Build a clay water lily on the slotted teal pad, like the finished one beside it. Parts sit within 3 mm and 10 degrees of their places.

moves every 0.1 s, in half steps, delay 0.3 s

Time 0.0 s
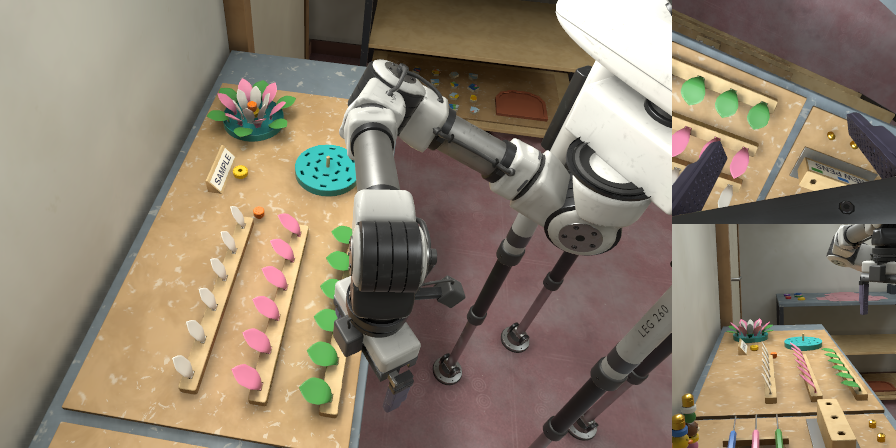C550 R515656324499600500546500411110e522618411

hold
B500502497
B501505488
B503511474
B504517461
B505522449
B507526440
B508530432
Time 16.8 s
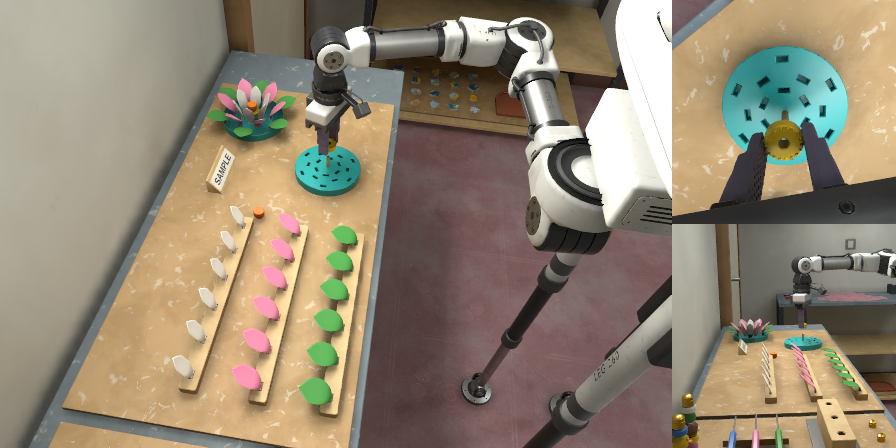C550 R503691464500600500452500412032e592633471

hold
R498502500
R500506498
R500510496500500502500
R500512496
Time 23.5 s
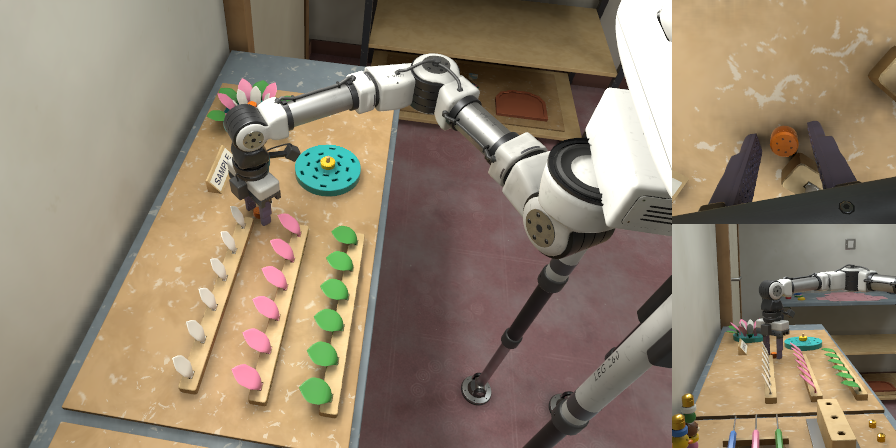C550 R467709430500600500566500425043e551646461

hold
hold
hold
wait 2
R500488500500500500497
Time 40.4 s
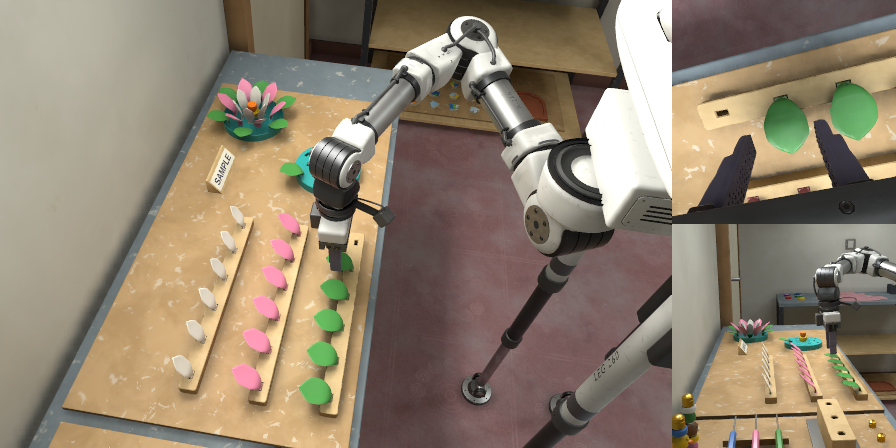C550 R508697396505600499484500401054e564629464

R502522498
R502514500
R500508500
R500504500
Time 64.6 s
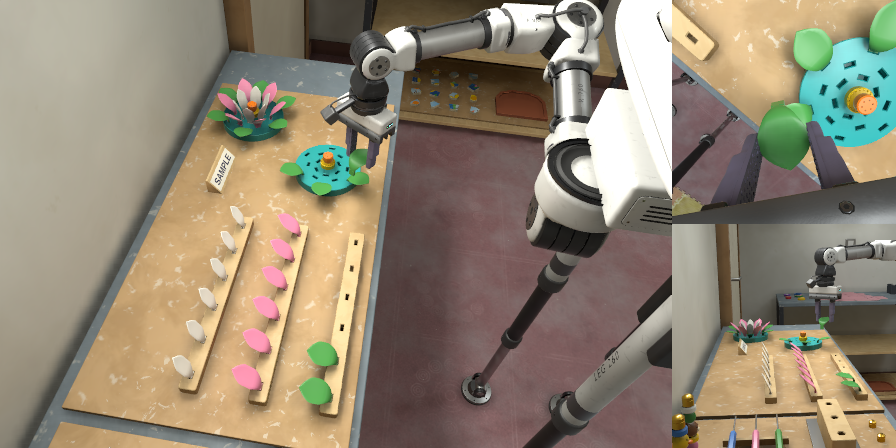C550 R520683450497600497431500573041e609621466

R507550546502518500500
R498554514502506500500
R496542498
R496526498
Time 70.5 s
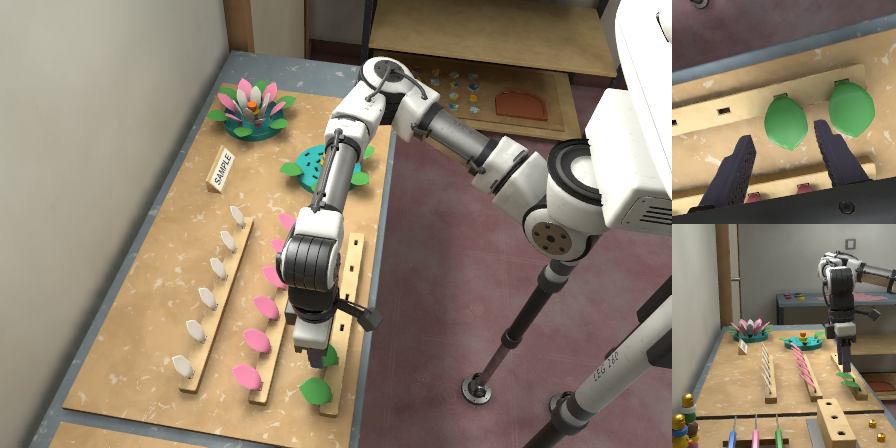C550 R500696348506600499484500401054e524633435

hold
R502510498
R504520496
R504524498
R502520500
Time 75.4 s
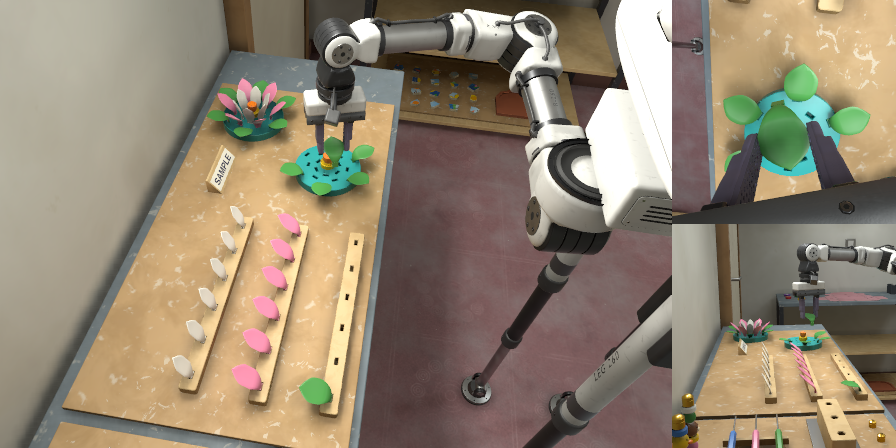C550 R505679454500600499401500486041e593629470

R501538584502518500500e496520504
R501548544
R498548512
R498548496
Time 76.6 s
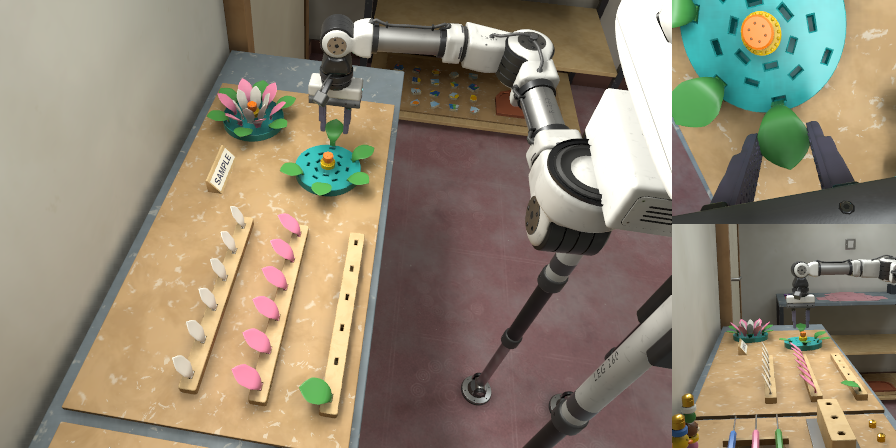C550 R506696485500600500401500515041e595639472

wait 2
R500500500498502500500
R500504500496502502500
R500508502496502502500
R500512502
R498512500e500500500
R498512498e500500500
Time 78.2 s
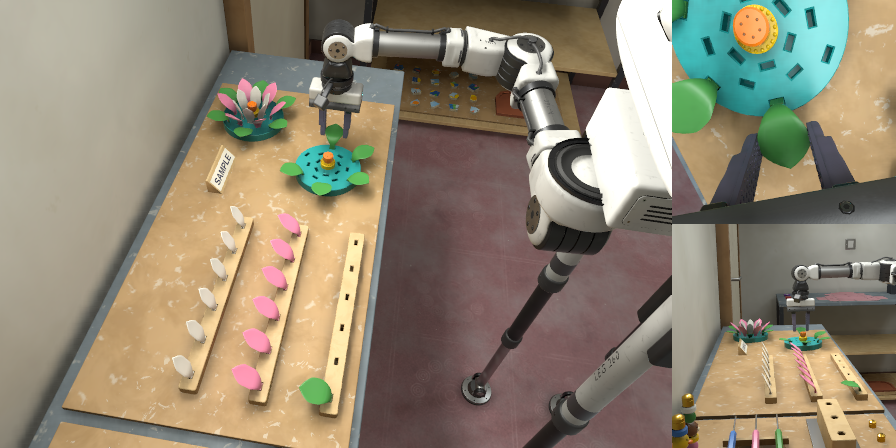C550 R506700486499600498401499517041e596641472

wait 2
R500496500
R500490500
R500488500504500500500
R500490500510500498500
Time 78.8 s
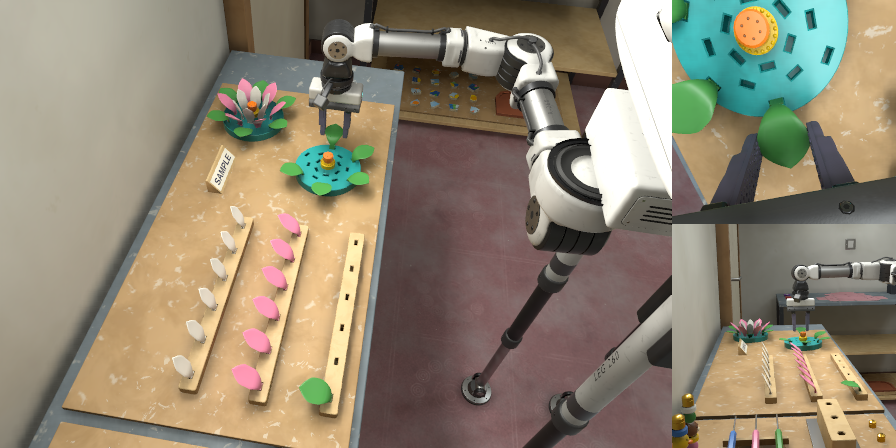C550 R506699485499600498401499516041e596641472

R500494500516500498500
R500494500516500496500
R502494500514500498500
R502494500510500498500
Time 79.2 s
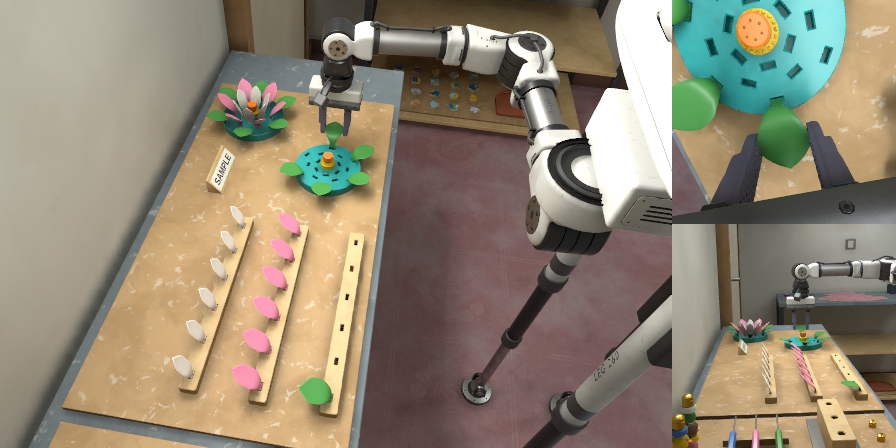C550 R506697485499600501401499516041e596639472

hold
hold
hold
hold
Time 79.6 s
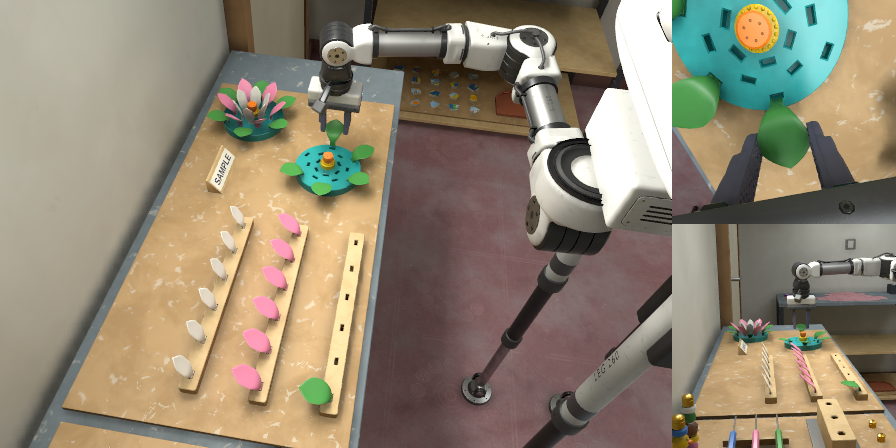C550 R506696485501599511401499516041e596636472

hold
R500500502
hold
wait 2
R500502500500502500500
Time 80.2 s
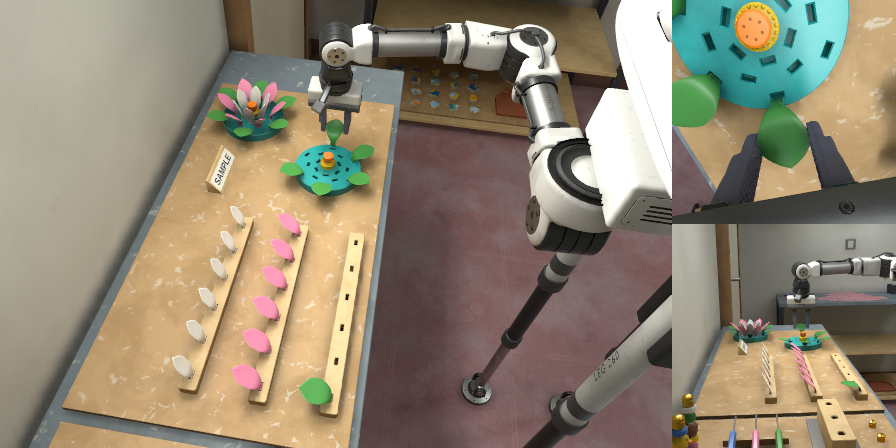C550 R506696485501599511401500516041e595636472

R500504500498502502500
R498506498
hold
R498504500
R500508500
R500512500
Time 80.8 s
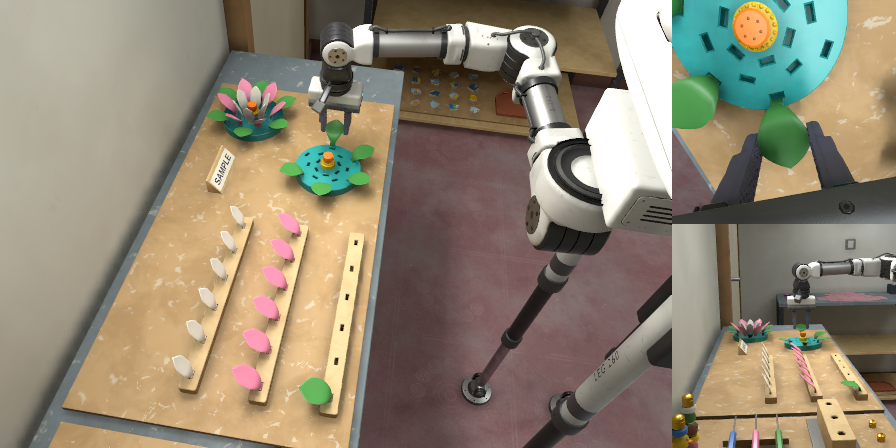C550 R506697485501599511402499517041e596637472

R500512500
R500510498e500498500
R500512498
R500510498
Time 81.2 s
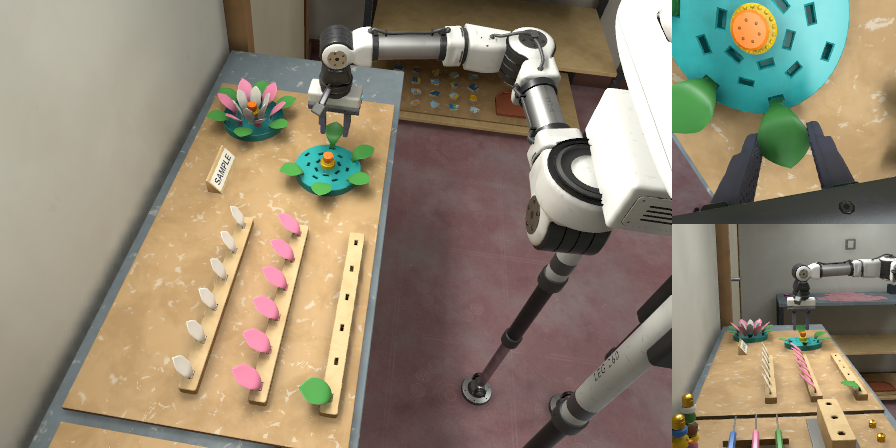C550 R506698485501599511402499517041e596638472

R500510498
R500506498
hold
hold
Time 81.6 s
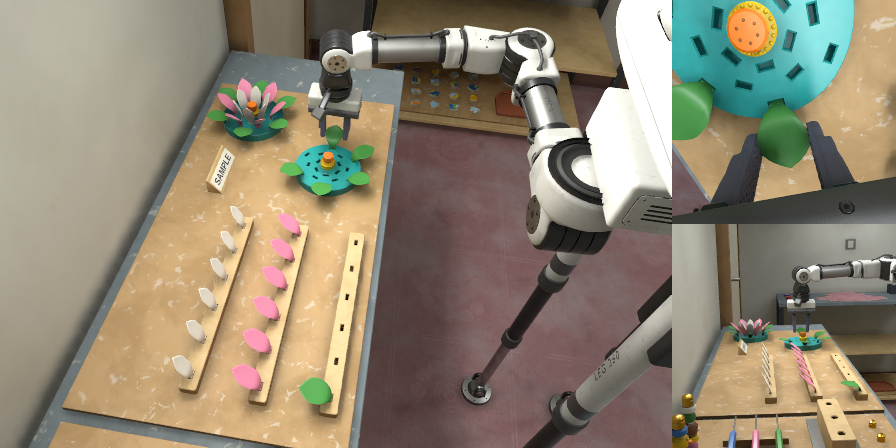C550 R506701485501599511402499517041e595638472

hold
R500500500498500500507
hold
hold
hold
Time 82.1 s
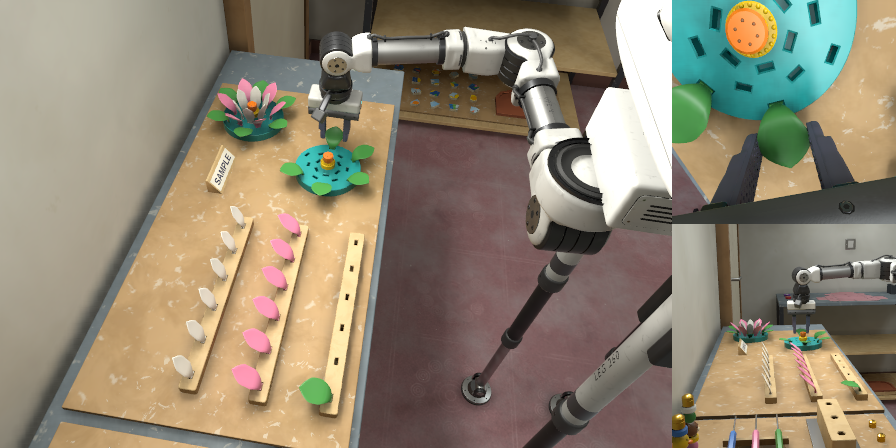C550 R506701485501599511402499517041e596638472

hold
R500500500
hold
hold
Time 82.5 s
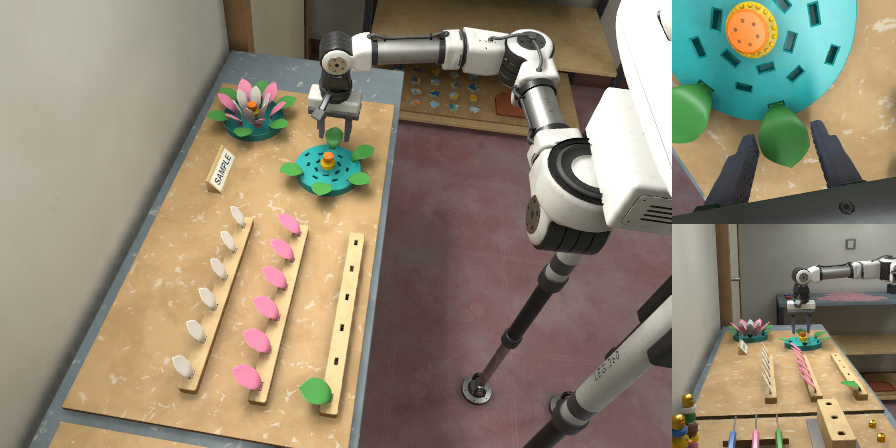C550 R506701485501599510402499517048e595639472

R500484500
R500468500
R500450500
R500444494e500468494
R498444466500492500500e500468494
R495452432500484500506e500470494
R493470398498474500500e496480496
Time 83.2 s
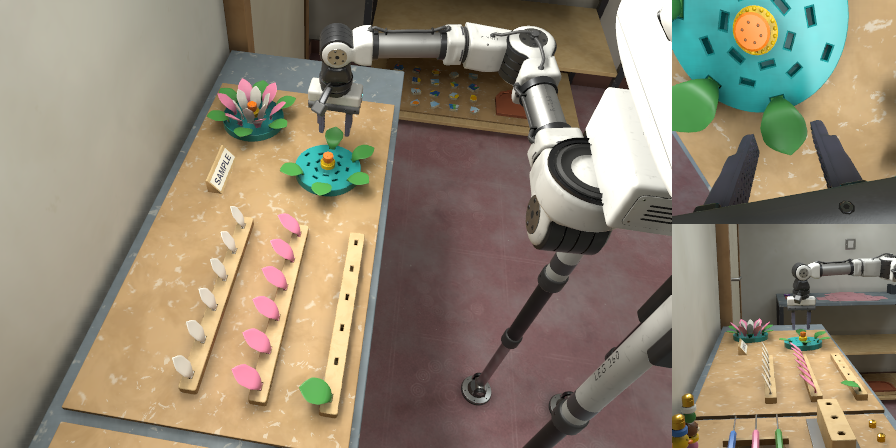C550 R506696485501599510402499517048e596636472

R492486378496468500500e492490498
R490496368496464498500e478494498
R490498368496462498500e470496498
R492500366494460498500e462500499
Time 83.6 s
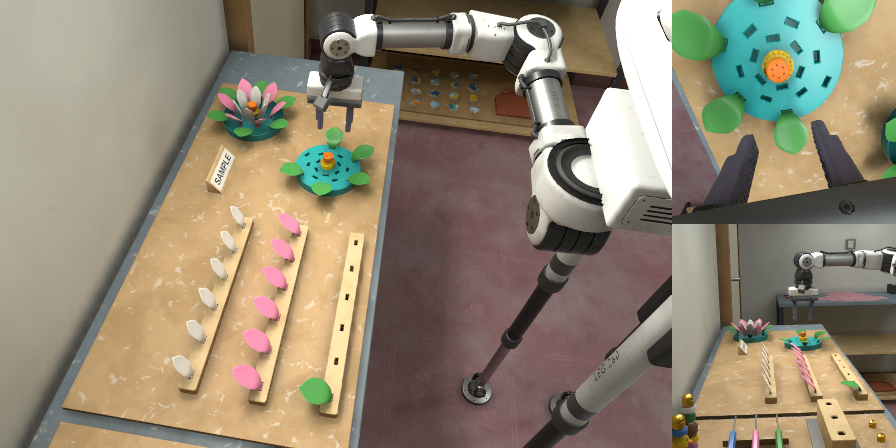C550 R505686473499599510400499507054e596630470

R492502366494458498500e454504499
R490502366494456498500e442502495
R490502368494456498500e434500491
R492500368494454498500e426500487
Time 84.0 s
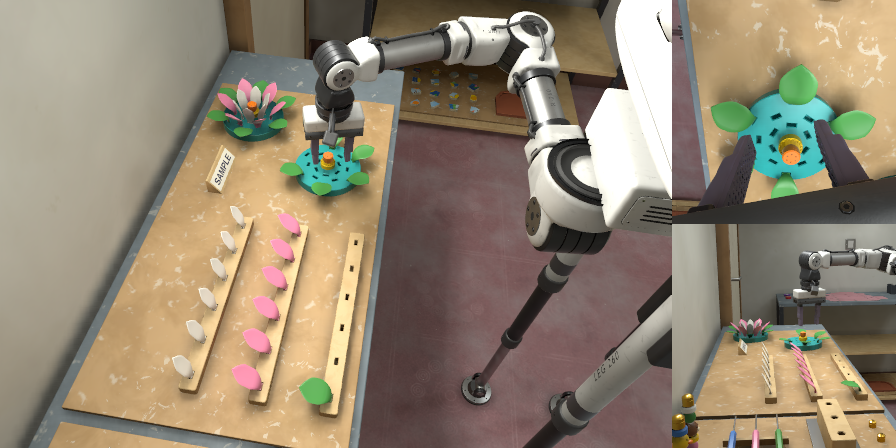C550 R504685446498600507402500480054e590629470

R492500366494454498500e416500481
R492500366496452496500e406502475
R492500368496452496500e399500465
R492500368496454496500e395500455
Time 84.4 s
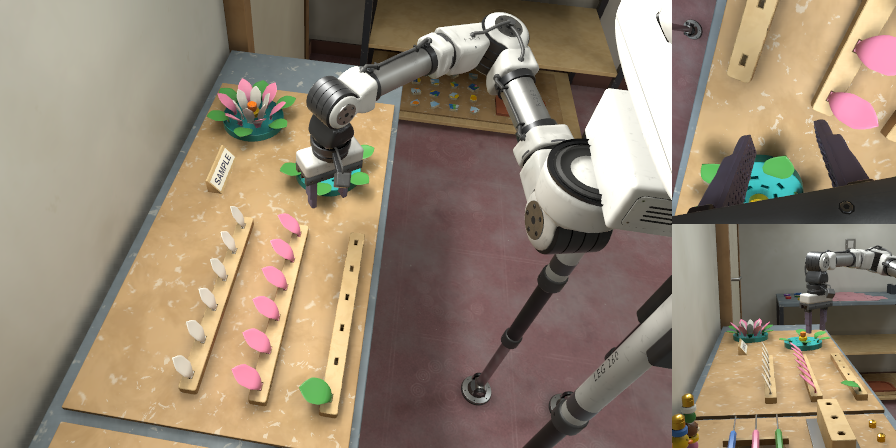C550 R502686418498600503413500451054e577629468

R492500368496456496500e393498446
R492502368496456496500e393500436
R492500368496458496500e395502427
R492500368498460496500e399502419
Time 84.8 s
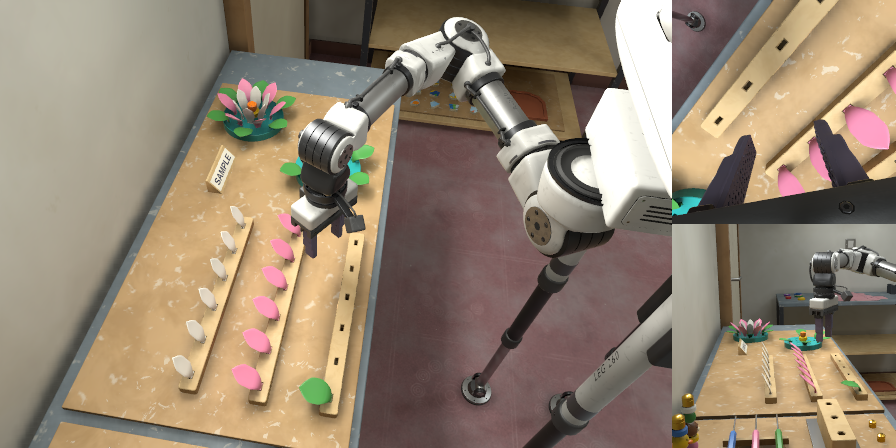C550 R501686391500600501434500425054e557629461

R492500368498462498500e403500405
R492506370498466498500e413500401
R492510374498470498500
R492524394498478498500
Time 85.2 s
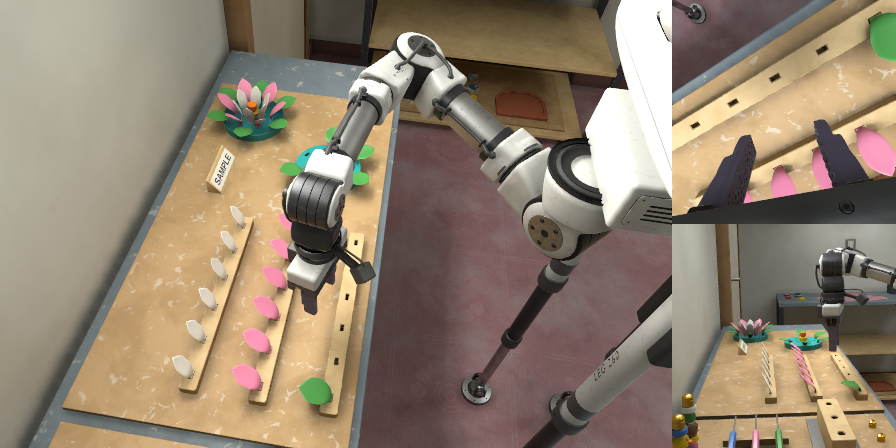C550 R499686364503600499460501409054e535629446

R495536418498484498500
R497544456
R500540484
R500530500e498508498
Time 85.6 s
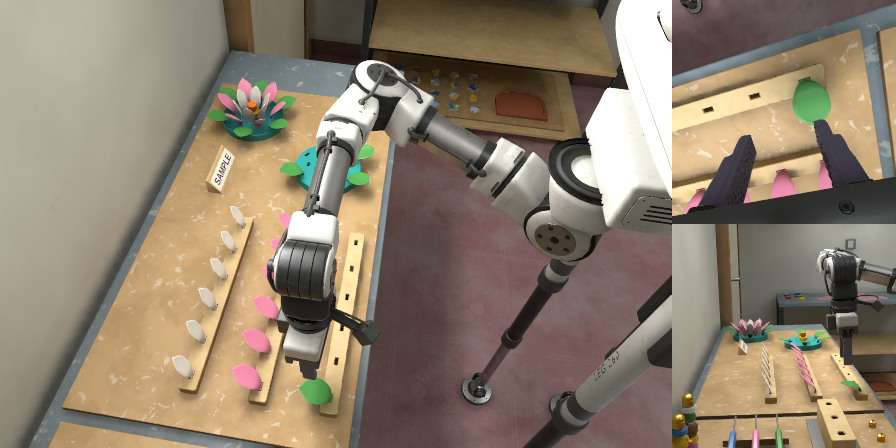C550 R498688338505600500480501402054e518630425

R500520502
hold
hold
hold
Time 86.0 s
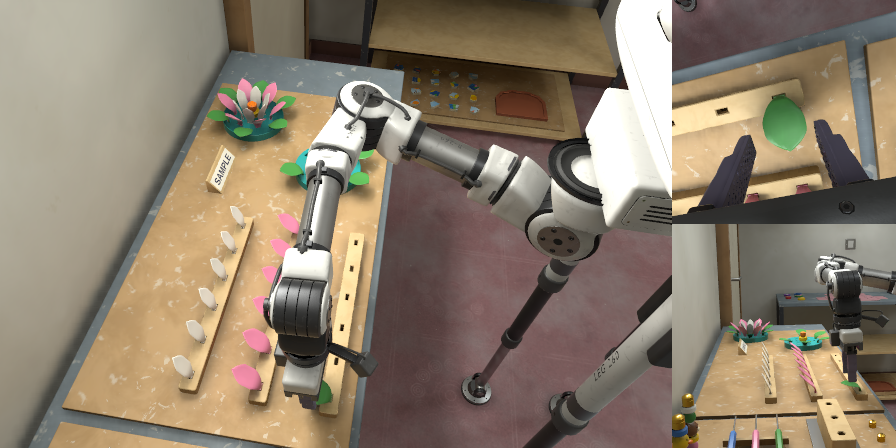C550 R498696332506600499483500401054e515635420

R502510498
R504518496500498500500
R504522496
R502518498
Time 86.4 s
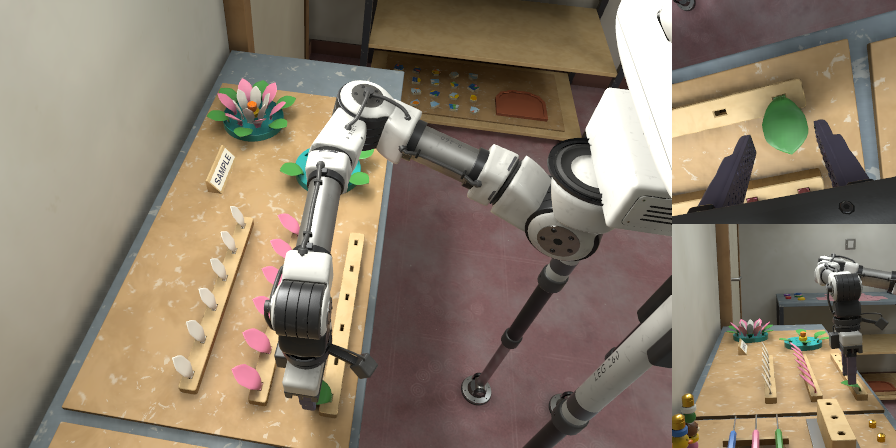C550 R498697333506600499483500401054e515635421

R500514500
R500508500
R500504500
hold
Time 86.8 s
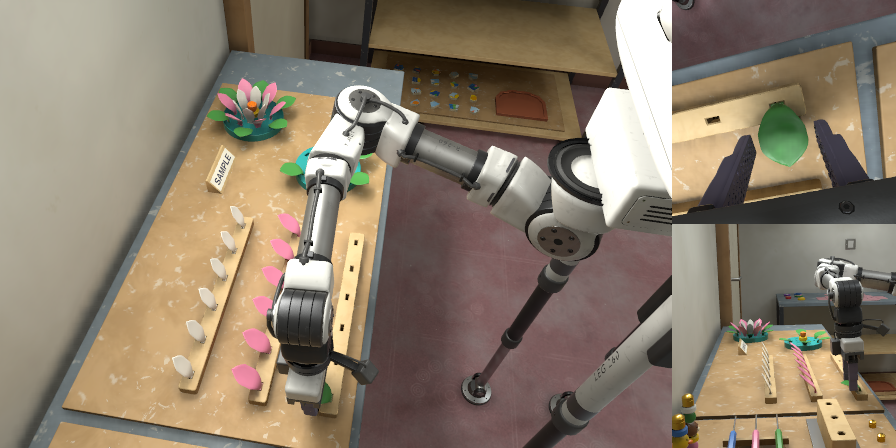C550 R498701332506600499484500401054e514637420

R500500500500500500485
hold
hold
hold
R500500500
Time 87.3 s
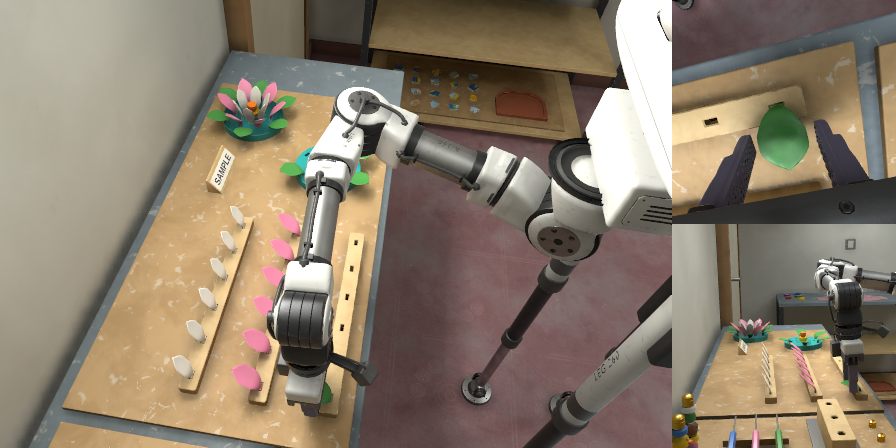C550 R498702332506600499484500401054e514637420

R500500500500500500497
R500500500500500500497
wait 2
R500490500
R498476500
R498454502
R498436500e508466504
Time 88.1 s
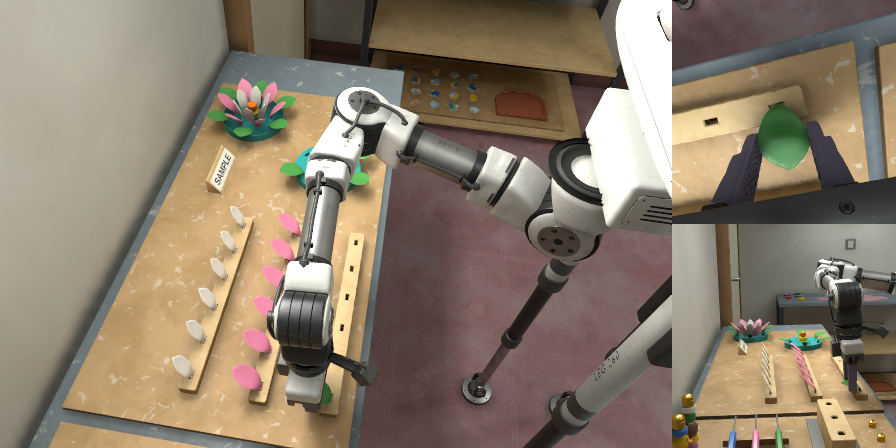C550 R498702332506600499484500401041e514637420

R500422500e510456502
R500420500
R502446500500500500500
hold
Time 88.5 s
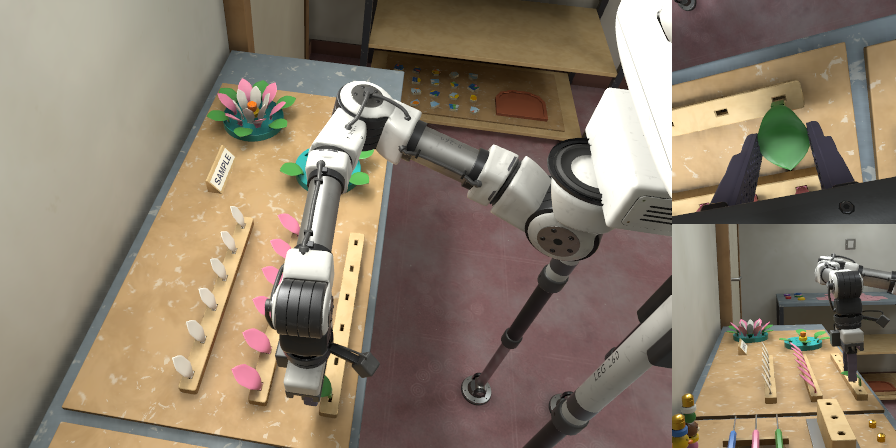C550 R498694332506600499484500401041e515633420

R500498500
hold
R500498502
R498488518500502500500
